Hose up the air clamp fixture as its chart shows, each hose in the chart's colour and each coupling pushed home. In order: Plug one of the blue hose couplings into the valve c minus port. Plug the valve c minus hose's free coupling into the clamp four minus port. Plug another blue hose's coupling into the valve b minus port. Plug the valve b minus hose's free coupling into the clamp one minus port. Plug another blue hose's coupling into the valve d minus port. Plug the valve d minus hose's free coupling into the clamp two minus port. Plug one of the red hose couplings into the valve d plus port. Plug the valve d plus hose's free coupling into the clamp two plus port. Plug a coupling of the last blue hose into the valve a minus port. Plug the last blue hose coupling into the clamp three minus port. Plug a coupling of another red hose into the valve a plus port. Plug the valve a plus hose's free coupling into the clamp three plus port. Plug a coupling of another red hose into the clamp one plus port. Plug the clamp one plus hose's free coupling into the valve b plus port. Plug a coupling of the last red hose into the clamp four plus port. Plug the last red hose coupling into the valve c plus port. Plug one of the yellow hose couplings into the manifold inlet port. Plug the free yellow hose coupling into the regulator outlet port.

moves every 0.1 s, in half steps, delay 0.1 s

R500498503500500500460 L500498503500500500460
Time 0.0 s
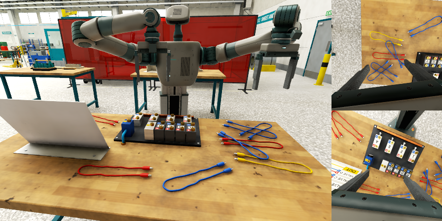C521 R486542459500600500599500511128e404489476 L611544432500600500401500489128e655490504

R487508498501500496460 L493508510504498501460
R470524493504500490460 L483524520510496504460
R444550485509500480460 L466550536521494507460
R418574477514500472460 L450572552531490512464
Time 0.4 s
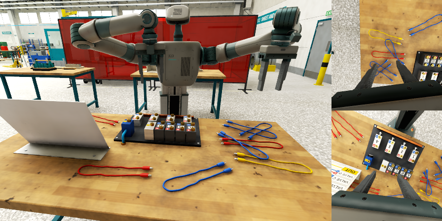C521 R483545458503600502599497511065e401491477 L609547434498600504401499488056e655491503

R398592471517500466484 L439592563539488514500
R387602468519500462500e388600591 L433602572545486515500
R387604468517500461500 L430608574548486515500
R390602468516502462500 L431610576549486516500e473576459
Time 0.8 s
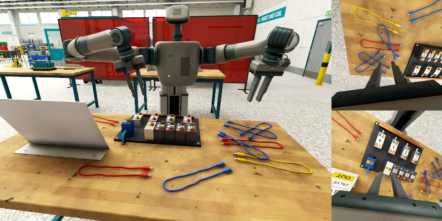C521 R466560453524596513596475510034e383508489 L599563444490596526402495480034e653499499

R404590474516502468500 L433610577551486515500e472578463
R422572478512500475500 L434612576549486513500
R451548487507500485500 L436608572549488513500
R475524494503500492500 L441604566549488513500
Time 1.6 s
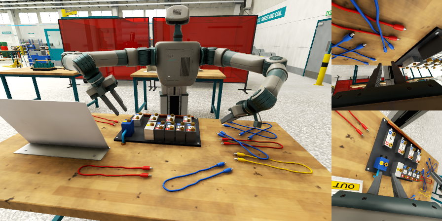C521 R448578448544587522588454506034e370522504 L579597465472565571407499464034e642528488

L499532507508498503500
L500522503
L501514501
hold
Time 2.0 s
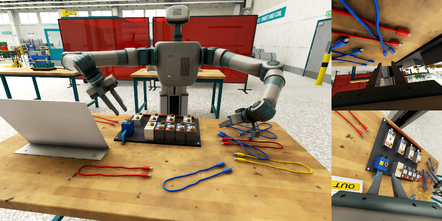C521 R448578448544587522589454506034e370521504 L578603466470560574407500462034e639534486

hold
L501500501500500500500
hold
hold
L501498504
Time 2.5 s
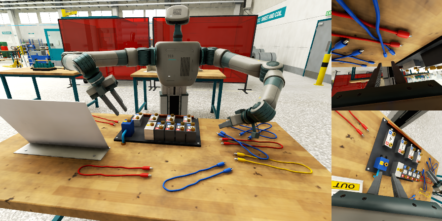C521 R448578448544587522589454506034e370521504 L578604466470560574407500462034e639535486

hold
R503496503
R504494504 L501498501
hold
hold
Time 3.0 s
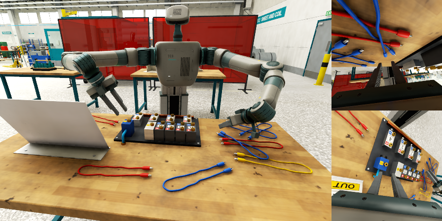C521 R448577448544587522589454506034e370521504 L578604466470560574407500462034e639535486

hold
L503512503499500499494
L504526504
L506540506
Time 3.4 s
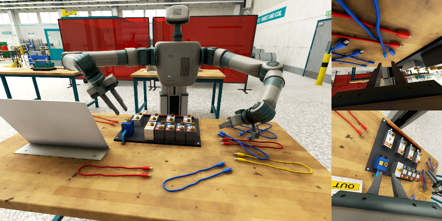C521 R448577448544587522589454506034e370521504 L578605466470560574407500462028e639535486

L506544506497500500500
L504540504
L503530503
L501518501
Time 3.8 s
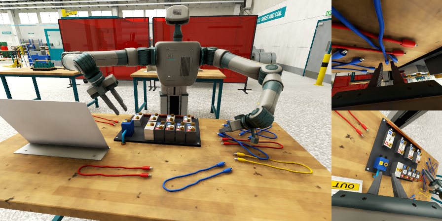C521 R448577448544587522589454506034e370521504 L579612466470561574407500462028e638539486

hold
hold
L501500501500500500472
hold
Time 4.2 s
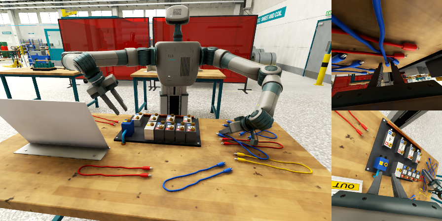C521 R448577448544587522589454506034e370521504 L579614466470561574407500462028e637540486

hold
hold
hold
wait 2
L500486503
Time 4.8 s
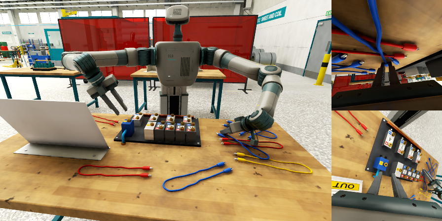C521 R448577448544587522589454506034e370521504 L579614466470560574407500462014e637540486

L500468503497498500500
L499442499493500499500
L494420491489500500500e517444503
L486396480482500498500e514428500
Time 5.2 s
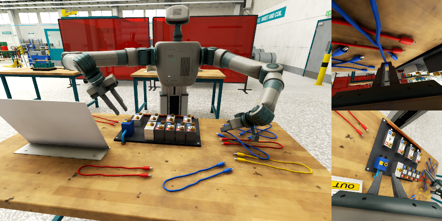C521 R448577448544587522589454506034e370521504 L579608466470562572407500462014e639537487

L478380469477502497500e507416496
Re503500494 L471368459473502496500e499410496
L468364453472502497500e489406491
Re503494494 L466358449470502498500e483406489
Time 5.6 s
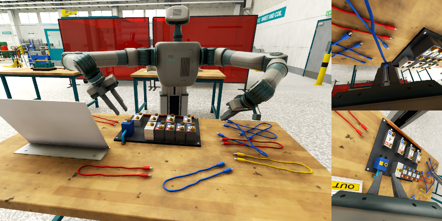C521 R448577448544587522589454505034e370522504 L575588460472573563407496463014e641524487

L465364447469502497500e473410487
L458368440470504496500e459410484
L452382432469504494500
L444394418469504494500
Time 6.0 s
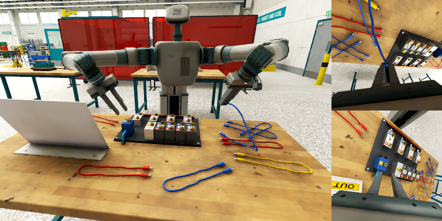C521 R448577448544587522589454506034e370521504 L568564450475583549406492466014e638507485

L437406405469502494500
L430416398469502494500
L427424395469504494500
L422432395468504493500
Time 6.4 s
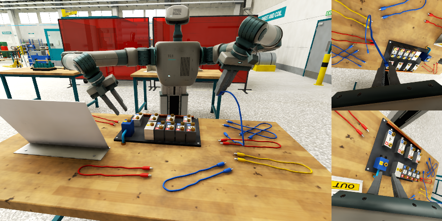C521 R448577448544587522589454506034e370521504 L557548433478591534405489469014e624495480

L415442399468504493500
L399458411468504493500e367464476
L385478426468504493500
L376500440466504491500
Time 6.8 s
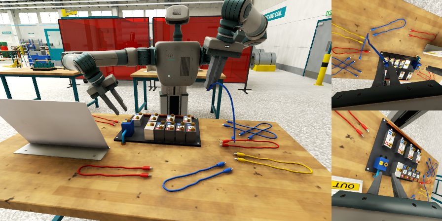C521 R448577448544587522589454506034e370521504 L541539416483597518404488474014e603488475

L372522455466504491500
L380550475468504493500
L391576492468504493500
L409598513469504491500
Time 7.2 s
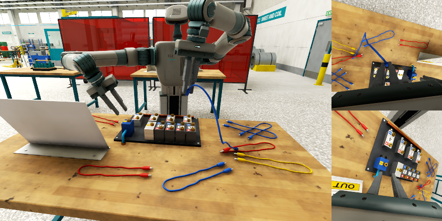C521 R448577448544587522589454506034e370521504 L519544409489599500403489479014e584486473

L426610533469504491500e489518494
L449604562469504491500e508502500
L468588587470506493500
L491568616472506491500
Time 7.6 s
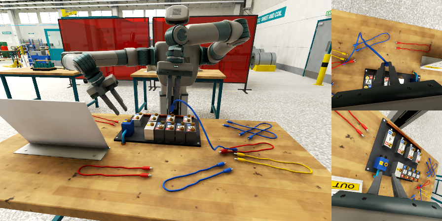C521 R448577448544587522589454506034e370521504 L506562415495598481402491482013e582488472

L506554634473506490500
L514546646475504488500
L517544649475504488500
L519546642475504488500
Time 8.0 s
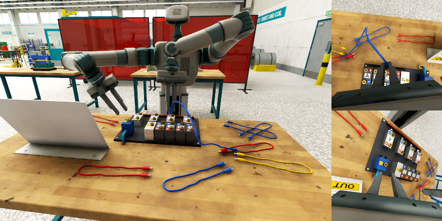C521 R448577448544587522589454506034e370521504 L507572437499593464401494487013e586481475

L519548627476504487500
L515552598479502490500e435498499
L509556567485502493500e434514495
L505550537490500496500e452526491
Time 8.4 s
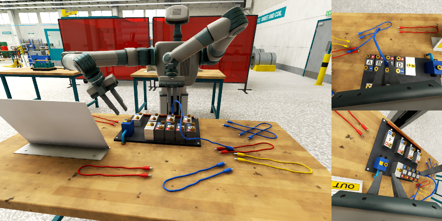C521 R448577448544587522589454506034e370521504 L509580457504587451401499490013e579476476

L504542518e470530490
L504524507
hold
hold
